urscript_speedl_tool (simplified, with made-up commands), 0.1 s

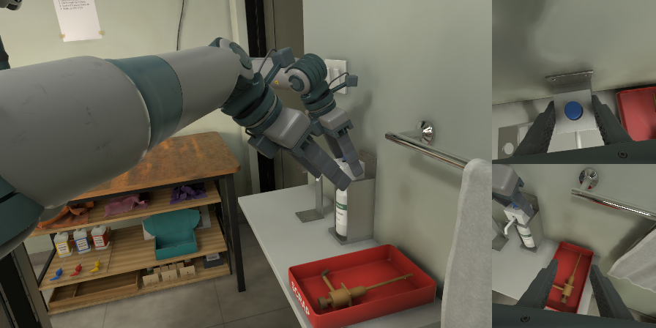R 120 231 541, 61 73 30, 44 0 -90, 56. L 230 322 801, 41 91 10, 25 0 -97, 57. Base. Camera 522, -3 34 94, 100 9 0

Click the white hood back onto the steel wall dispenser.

right: speedl(in_tool([-0.001, -0.003, -0.006, 0.00, 0.00, 0.00]), a=5)
right: rq_move(144)
left: speedl(in_tool([-0.023, -0.001, 0.043, 0.00, 0.00, 0.00]), a=5)
left: rq_move(161)
set_base([0.000, 0.000, 0.00])
